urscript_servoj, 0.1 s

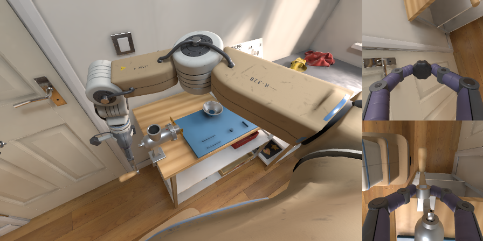R joints 95 -11 -106 62 -70 14 165, 411 8 138, -1 11 -99, 100 1 -1, 17, tips 0 -16 145, 0 18 146. L joints 72 61 -49 101 -72 2 104, 498 298 297, 49 -50 -72, -74 20 -64, 23, tips 0 19 145, 0 -20 146. Torso joints 536. Base. Head -29 49. Camera 89 -35 623, 57 -32 -75, -49 -87 0
servoj([1.6560, -0.1863, -1.8558, 1.0869, -1.2257, 0.2385, 2.8713]) # right
rq_move(220) # right
set_thumb([0.000, -0.016, 0.145]) # right
set_index([0.000, 0.018, 0.146]) # right
servoj([1.2598, 1.0720, -0.8601, 1.7650, -1.2508, 0.0416, 1.8202]) # left
rq_move(209) # left
set_thumb([0.000, 0.019, 0.145]) # left
set_index([0.000, -0.020, 0.146]) # left
set_torso([0.536])
set_base([0.000, 0.000, 0.0000])
set_head([-0.5066, 0.8487])

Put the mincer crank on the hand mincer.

servoj([1.6619, -0.1868, -1.8777, 1.0431, -1.2335, 0.2383, 2.8526]) # right
rq_move(249) # right
set_thumb([0.000, 0.007, 0.134]) # right
set_index([0.000, -0.016, 0.127]) # right
servoj([1.2574, 1.0758, -0.8587, 1.7657, -1.2488, 0.0448, 1.8182]) # left
rq_move(239) # left
set_thumb([0.000, -0.004, 0.134]) # left
set_index([0.000, 0.015, 0.127]) # left
set_base([0.000, 0.000, 0.0003])
